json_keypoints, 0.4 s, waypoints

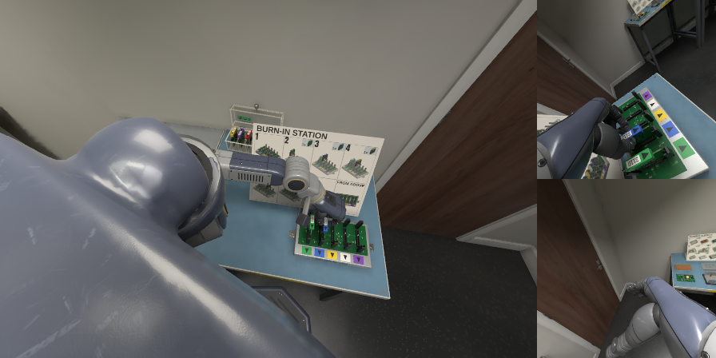R 407 -412 587, 58 48 -67, 61 -79 -4, 96, tips 15 -12 123, 21 106 124, 4 106 125, -13 107 122, -28 104 102. L 385 99 113, -2 -5 -100, -59 81 -3, 4, tips 15 -33 125, 16 -59 126, 6 -45 63, -10 -43 56, -22 -42 51. Base. Head 45 56. Camera 84 50 722, 39 40 -83, 71 -70 0
{"right": {"points": [337.6, -469.2, 666.5, 371.5, -366.0, 589.2, 441.8, -458.2, 584.1], "thumb": [14.9, -11.9, 123.1], "index": [21.1, 105.6, 124.2], "middle": [3.9, 106.2, 125.3], "ring": [-12.6, 106.7, 121.6], "little": [-28.2, 104.4, 102.2]}, "left": {"points": [387.6, 104.5, 232.5, 378.3, 108.7, 112.4, 392.2, 89.4, 113.0], "thumb": [15.1, -33.1, 124.9], "index": [16.0, -59.1, 126.1], "middle": [6.4, -44.9, 63.0], "ring": [-9.8, -42.7, 56.1], "little": [-21.7, -41.9, 50.7]}, "base": [0.0, 0.0, 0.000], "head": [0.791, 0.972]}

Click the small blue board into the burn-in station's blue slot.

{"right": {"points": [337.3, -469.4, 666.1, 371.2, -366.2, 588.9, 441.5, -458.4, 583.9]}, "left": {"points": [387.2, 104.2, 234.0, 375.9, 111.1, 113.7, 393.6, 86.7, 114.5], "thumb": [14.9, -29.1, 124.9], "index": [14.7, -63.7, 126.1], "middle": [6.4, -45.0, 63.4], "ring": [-9.9, -41.3, 56.0], "little": [-21.0, -41.1, 51.4]}, "head": [0.789, 0.972]}
